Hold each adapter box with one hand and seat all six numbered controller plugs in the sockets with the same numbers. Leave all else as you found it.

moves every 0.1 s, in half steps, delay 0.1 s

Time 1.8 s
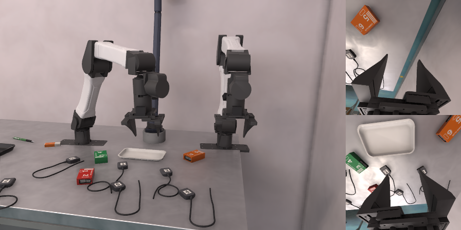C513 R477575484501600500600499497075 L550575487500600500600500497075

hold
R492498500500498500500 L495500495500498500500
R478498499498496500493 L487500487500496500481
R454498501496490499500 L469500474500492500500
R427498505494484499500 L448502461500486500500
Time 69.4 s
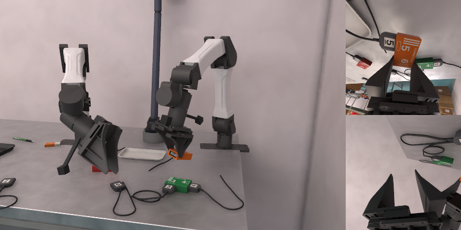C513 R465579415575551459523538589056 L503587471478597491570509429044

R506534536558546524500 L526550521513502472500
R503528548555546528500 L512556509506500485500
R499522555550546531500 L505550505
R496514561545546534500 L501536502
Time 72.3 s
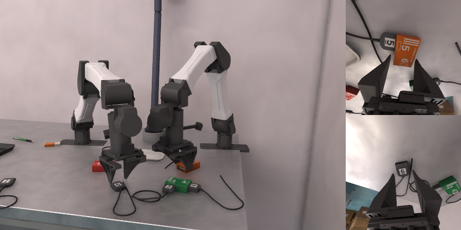C513 R462596441504599490577503564046 L510598476499600500570501429060

L493456494484496523508
L491470494473496537500
L492484492462498546500
L492492492454500555500
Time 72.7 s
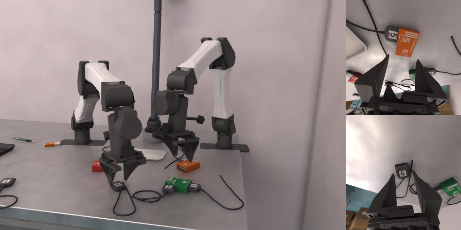C513 R461597441504599490577503564046 L509591475490599493571502430068

L494494492449500556500
L497494495448502551500
L500492500452504544500
L501490504463504532500
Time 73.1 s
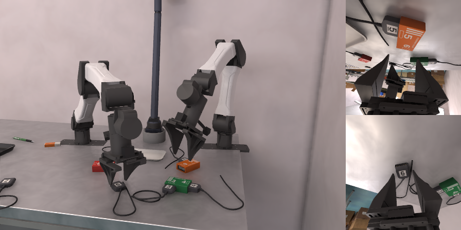C513 R461597441504599490577503564046 L507589473455580461571506429068

L501492504474504521500
hold
L500498502493502504500
hold
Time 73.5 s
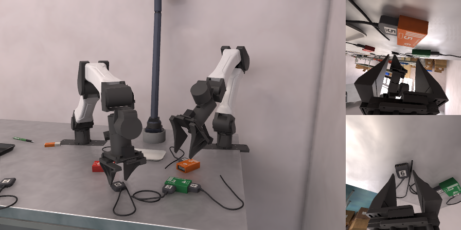C513 R461597441504599490577503564046 L508588474443564449569504427068

hold
R502508499500498498500 L500514500500500500500
R502516499 L500530498502500500500
R505518497 L500544498
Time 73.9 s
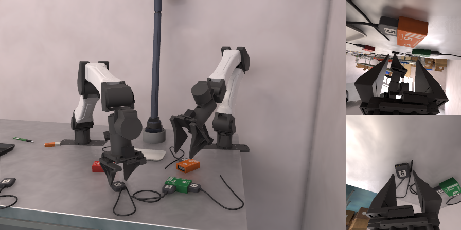C513 R461597441504599491577503564046 L508588474442563448569503427068

R505516497500498498460 L498548500502500500500
R502512499500498498460 L498544501
R502506500500498500461 L500532500
hold
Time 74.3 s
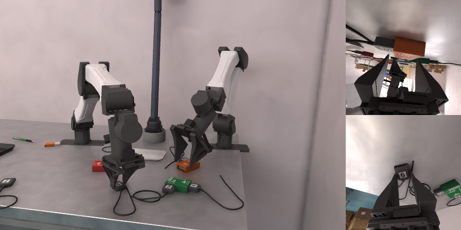C513 R462600441505599490577502564033 L508597474443564449569504428068

hold
L498502500
L498502500500500502460
L498500500500500502460
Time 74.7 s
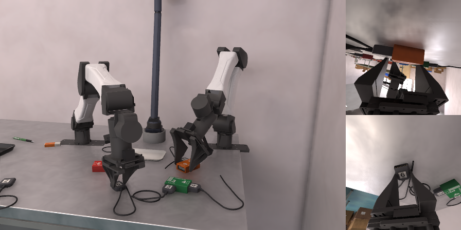C513 R462600441505599490577502564033 L508599474443564449569504428068

L498498500500500502460
L498498500500500500490
L498498500500500500490
L500498500500500500490
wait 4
R490500500500514500500
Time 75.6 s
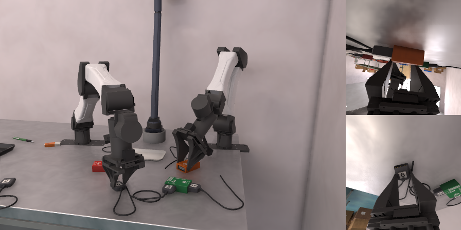C513 R462600441505599490577502564033 L508599474443564449569504428044

R479496501498532500500
R469494507498554500500
R462492513500570500500
R461494515498578500500
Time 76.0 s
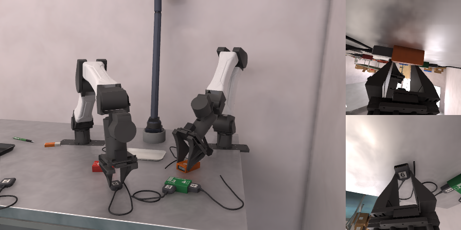C513 R458599442503599489590502544033 L508599474443564449569504428044

R461496515496580499500
R459498515496580499500
R457498514496580499500
R457498514498580500500
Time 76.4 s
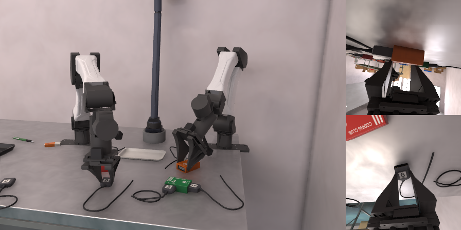C513 R451599445497599488600502494033 L508599474443564449569504428044

R458498512498580500500
R458500512496580499500
R458500512496580499500
R460502513496576501500
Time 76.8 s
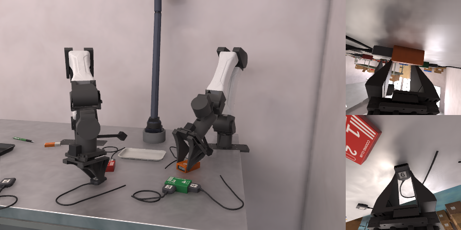C513 R443599448492599489584501446033 L508599474443564449569504428044

R462504511496570501500
R471504507496554501500
R483504504498536500513
R489502502498518500500
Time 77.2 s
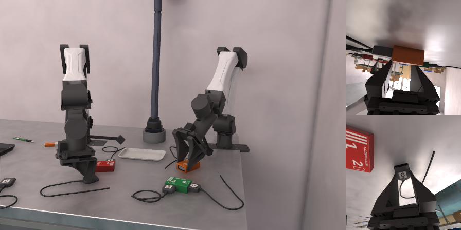C513 R437600450487599492556500417036 L508599474443564449569504428044

hold
hold
R500498498500502498500
R504502501509498488500
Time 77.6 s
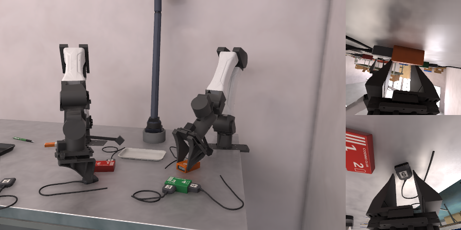C513 R436600450487599493552500414046 L508599474443564449569504428044

R505504503519494474500
R507506506531492458500
R505506505538494445500
R505502503542496438500
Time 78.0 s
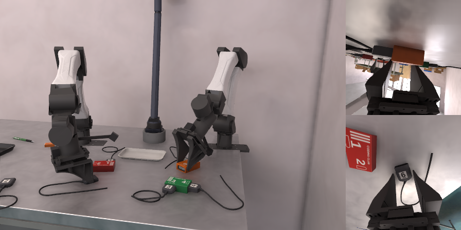C513 R437601451502600503554501416046 L508599474443564449569504428044

R505498503539498442500
R503496503527500457500
R501498502514500477500
R500498502507500489500
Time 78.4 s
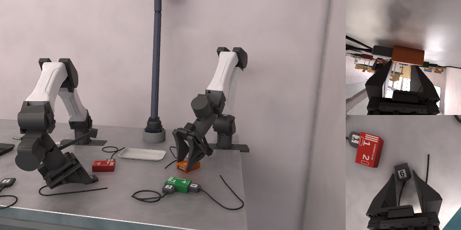C513 R438601451536590526556502417046 L508599474443564449569504428044

R500500500
hold
hold
R503502505502490500500
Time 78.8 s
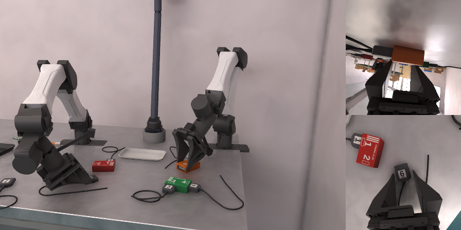C513 R438601451539588528556502417046 L508599474443564449569504428044

R506504508501482502500
R502504507501484502500
R501504504501490502500
R499504504502494500500
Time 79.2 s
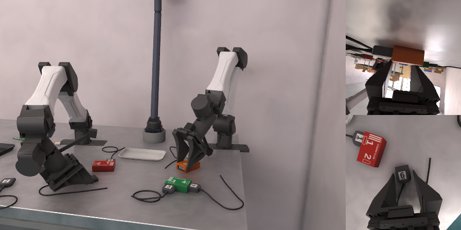C513 R438601452536588532562503422046 L508599474443564449569504428044

R500502502
hold
R498502501502498500460
R498502501502498500460
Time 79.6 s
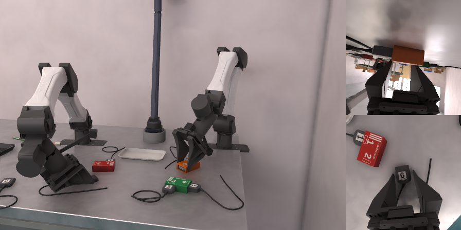C513 R438601452536588532563503423045 L508599474443564449569504428044

R500500502500498500465
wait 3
R500492502 L499490498
R500482502496500501500 L499480498
R504464499492500498500 L499464496496500499500
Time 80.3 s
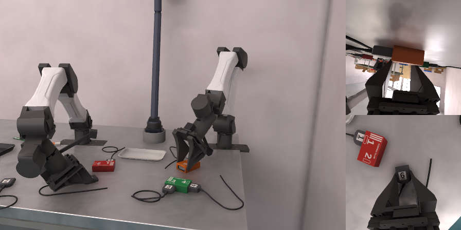C513 R438601452536587533563503423034 L508599474443565449569504428044

R515450496487500493500 L498454491493500494500
R542448490477498484500 L488454481486500482500
R567450485466496477500 L477460470478498470500
R599458483457490467500 L460468460464496460500
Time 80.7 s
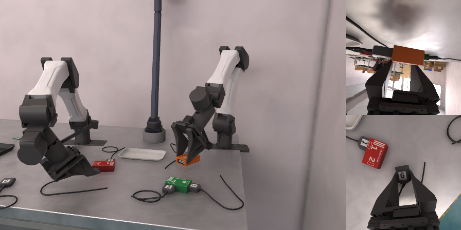C513 R441594451539588526564494423034 L507592473446565447569498428044

R622460488451486457500 L445474454454496454500
R627458502452482453500 L433474463448496452500
R621458519456480454500 L428468474447496456500
R605464532466482463500 L434468492455496466500
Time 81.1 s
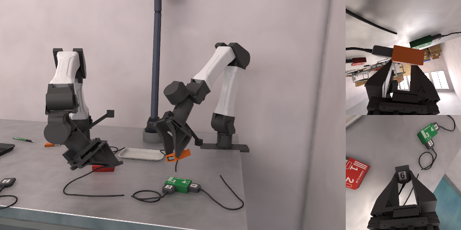C513 R461586449559581504564457436034 L498587466466562429565461435044

R588472538478486472500 L446474503464496477500
R562484534487492485500 L466482504478496489500
R541494526 L483488502489498495500
R521500515
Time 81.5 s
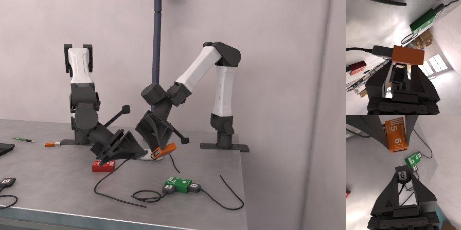C513 R477582454572569497559436451034 L489583465477550416558438447044

L497494497496500499500
hold
L499494496
hold
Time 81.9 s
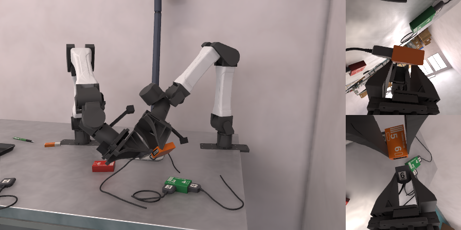C513 R481582457573568497559435452034 L487583466477548415557436449044

R507498504499500496500
R514500510500500492500
R518502512500500490500
R519502515500500490500
R516500512500500492500
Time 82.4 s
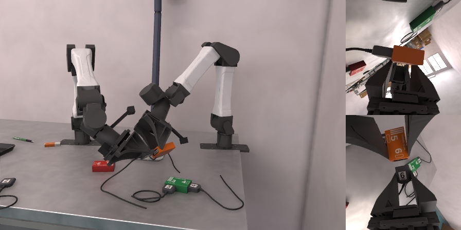C513 R483583458575566497557433452034 L487583466477548415557436449044

hold
hold
hold
R504498501502498499500
R505498503504498499500
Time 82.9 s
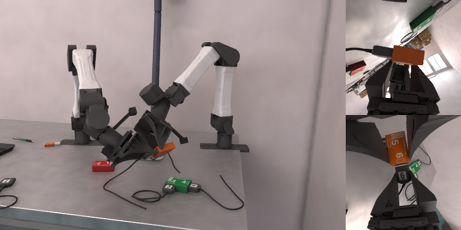C513 R484583460577564497555432452034 L487583466477548415557436449044

R505500503504498501500
R507500506
R508498510502498499500 L493492496497500503500
R509496514505498497500 L486490497496502507500
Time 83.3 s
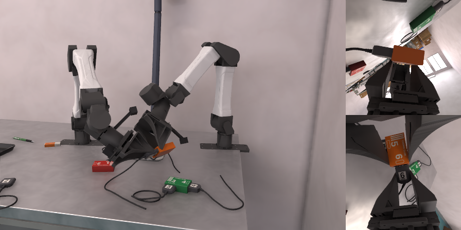C513 R485583460577564499556432452034 L487583466477548415557436449044

R508494518507496496500 L483486496496504509500
R507492522509494496500 L477482492495504513500
R507492522 L477480492
hold
R507492522
hold
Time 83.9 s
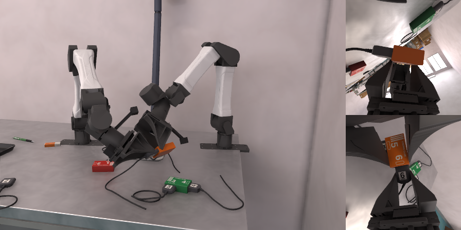C513 R486583461577564499555433451034 L487583466477548415557436449044

R505492520 L477482492
R500496510503496497500 L487488495496502507500
R494498499498498500500 L497492497498500501500
R493502494 L500494498498500500500
R495504495498498500500 L500496498
R503502505500498498500 L497494497498500501500
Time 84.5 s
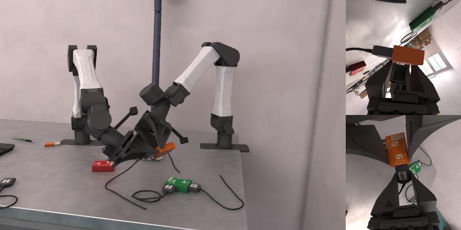C513 R485584460577564499556432452034 L488583466478548415557436449044

R509498514503496497500 L490492498497502505500
R508494518507494496500 L483486494496502509500
R507490520510494494500 L477482492495504513500
R505490520 L475480492
R505490520
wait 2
R499496506505496497500 L487488493496502507500
R493498494500500500500 L497492495498500501500
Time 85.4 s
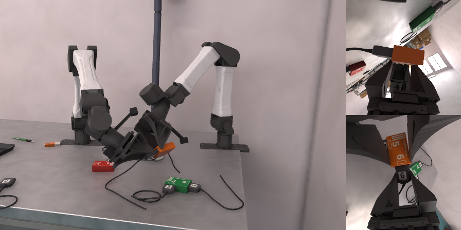C513 R486584461577564500556433452034 L487583466477548415557436449044

R494498492 L499496498498500500500
R497498495500502500500 L500498500
R504496507502498499500 L494496499497500503500
R510492517505496497500 L488492497497502505500
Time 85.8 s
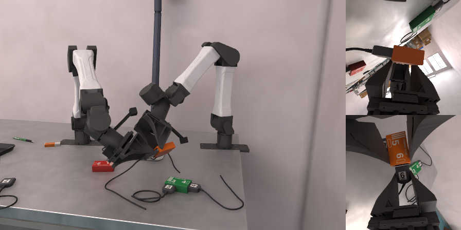C513 R485584460577564499556433452034 L487583466478548415557436449044

R509492521507496496500 L483488496496502509500
R509492523510494494500 L481486495497504512500
R509490523 L481484495
hold
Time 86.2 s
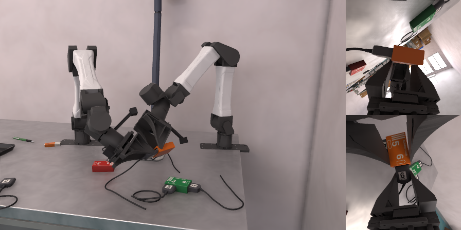C513 R485584461577564500556433451034 L487582466477548415557436448044

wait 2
R502494507505498497500 L489490495496500507500
R497498497500500500500 L497496495498500501500
R495496495498502500500 L501498496498498500500
R495494497 L502500499
R503492505 L499496498498500501500
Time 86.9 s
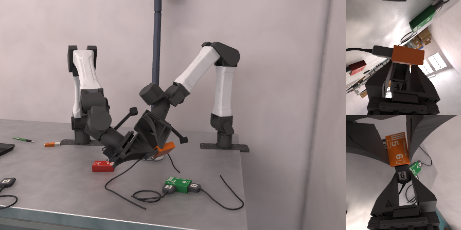C513 R485584460577564499556433451034 L487583466477548415557436449044

R509490514502498499500 L490494498499502506500
R508490518505496497500 L483488494498502510500
R507490520507494496500 L477484494497504512500
R508490518508496494500 L477484494497504512500
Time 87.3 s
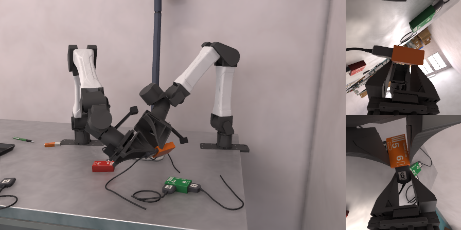C513 R486583461577564500556433451034 L487582466477547415558436449044

hold
R506492516507496496500
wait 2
R511486530512492493500 L467476492493506519500
R514482543517488490500 L453468489491508527500
R519476558522486487500 L442456484490510535500
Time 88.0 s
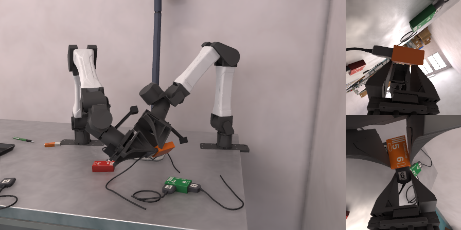C513 R486583462577564500556433451034 L487582466477547415558436449044

R522470571529482482500 L429444481486512542500
R523466582533478481500 L417432478484514550500
R526462589536476478500 L412424474483516553500
R524460588536476478500 L409422476480516555500
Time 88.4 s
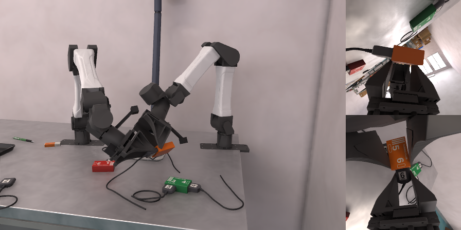C513 R487583463577564501556433451034 L486582466476547415559437449044

L407422477
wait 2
R518458589538474478500 L401416474480518559500
R519454593541474477500 L397410473479520563500
R518454595543472475500 L395408475
R518454595 L393406476478520565500
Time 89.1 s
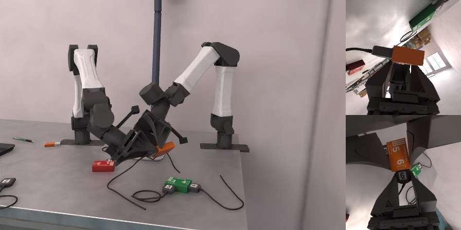C513 R488582464578563502556433451034 L486582465476546415559437449044

R518454595543472475500
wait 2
R513466567531480483500 L422432483484514548500
R509478539519488488500 L453458491489508530500
R502490509505496495500 L484484498495504511500
R494502484495504503500 L511508505501500494500
R490506473490508506500 L521516507503498486500
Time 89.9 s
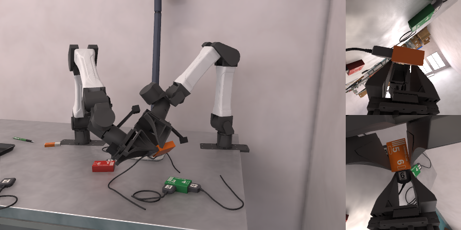C513 R488582463577563500555432451034 L487581466477546414558436450044

R489508470490510508500 L526518510506496483500
R492508473 L528518511
R492506475490508506500
hold
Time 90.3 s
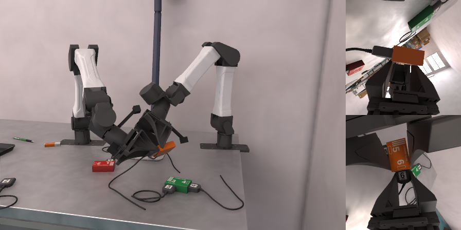C513 R487583461576564498556433451034 L488582466478547414558436450044

R494506476
R495506478491506504512 L525516508
R498502491495502503500 L511508505504500491500
R502498507500498500500 L498498500500502500500
R503496511502496499500 L488492497499504506500
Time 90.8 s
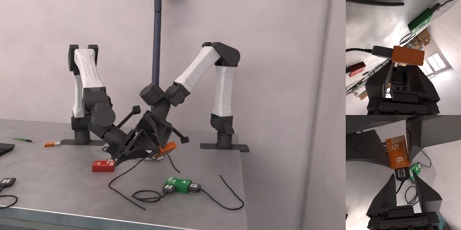C513 R487583461576565498556432452046 L489583466479549415556435449044

R497494503
R485486503500500500500
R473478500 L500496498
R455474491495500505500 L505498497500500502500
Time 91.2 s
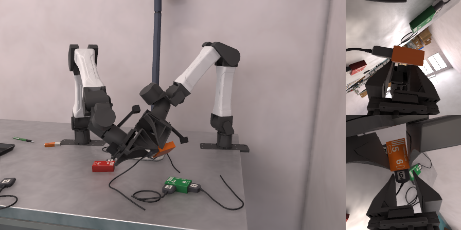C513 R486582462576564499556433451046 L488582466477548415557436448044

R439480481489500512510 L509500498503500503500
R423494461481498520500 L525502500512502509500
R409512443475496527500 L543506508524504520500
R391522432471492534500 L565508528538508532500
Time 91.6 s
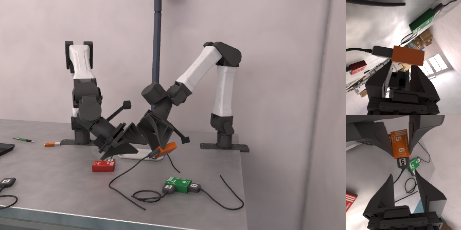C513 R476579458572569495560434455056 L490583466476550417558439446044

R377530431472490540500 L578512552548510540500
R368532435477486544500 L579516575550510547500
R362534442481484543500 L567524590550510549500
R355530454485480544500 L543536585541510545500
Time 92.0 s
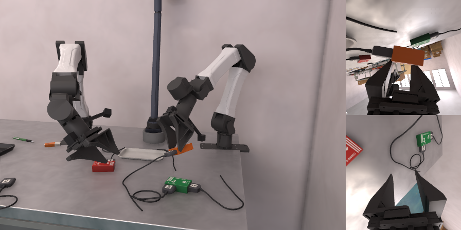C513 R454583446554583485577444471056 L503585474458563435565471430044

R348526465490476543500 L523546565529506534500
R345516477495474544500 L509556539518504521500
R345508487500472543500 L504558519
R342500497505470540500 L501544506502500507500
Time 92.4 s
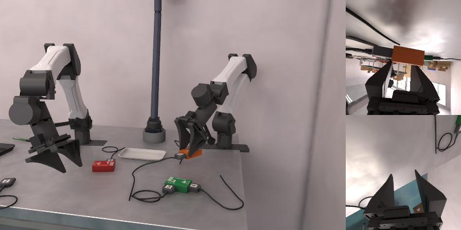C513 R427588438532593484593466487056 L510593487441564451565501424044

R342496507509470539500 L498526501
R345492518512468536500
R354494524515468532500 L503510505
R379502524517472525500
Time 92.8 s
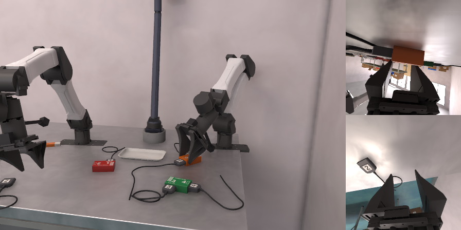C513 R397587439510599492599491505056 L509598487439562450565503424044

R407510521514478518500
R443518515510486511500
R469520507
R489516503
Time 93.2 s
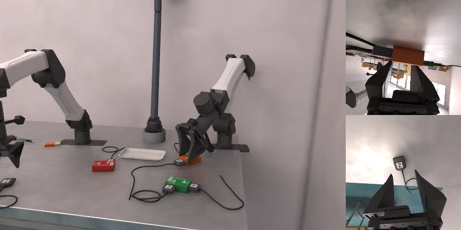C513 R379588442497600501598502519056 L509598487439561450565503424044

hold
hold
R498504500500498502500
hold
